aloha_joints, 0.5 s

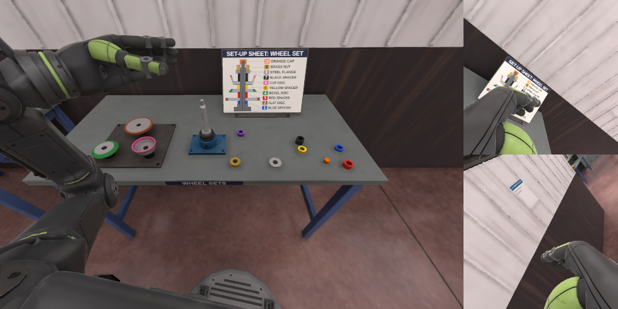R joints 105 65 -57 117 -140 91 -42, 508 -358 1345, 95 27 -15, 27 -96 -1, 96, tips 15 -12 123, 21 106 124, 4 106 125, -13 107 122, -28 104 102. L joints 47 31 17 140 70 -93 104, 384 166 1245, 29 -95 -9, -95 -30 3, 96, tips 15 12 123, 21 -106 124, 4 -106 125, -13 -107 122, -28 -104 102. Torso joints 375. Base. Camera 95 4 1343, 66 12 -74, 17 -99 -1
[0.817, 0.533, 0.298, 2.439, 1.223, -1.629, 1.808, 1.00, 0.015, 0.012, 0.123, 0.021, -0.106, 0.124, 0.004, -0.106, 0.125, -0.013, -0.107, 0.122, -0.028, -0.104, 0.102, 1.825, 1.141, -0.993, 2.042, -2.447, 1.586, -0.732, 1.00, 0.015, -0.012, 0.123, 0.021, 0.106, 0.124, 0.004, 0.106, 0.125, -0.013, 0.107, 0.122, -0.028, 0.104, 0.102, 0.375, 0.000, 0.000, 0.000]

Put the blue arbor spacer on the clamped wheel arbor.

[0.830, 0.536, 0.290, 2.453, 1.222, -1.636, 1.827, 1.00, 0.015, 0.012, 0.123, 0.021, -0.106, 0.124, 0.004, -0.106, 0.125, -0.013, -0.107, 0.122, -0.028, -0.104, 0.102, 1.825, 1.159, -0.985, 2.052, -2.435, 1.582, -0.733, 1.00, 0.015, -0.012, 0.123, 0.021, 0.106, 0.124, 0.004, 0.106, 0.125, -0.013, 0.107, 0.122, -0.028, 0.104, 0.102, 0.375, 0.043, 0.083, 0.117]
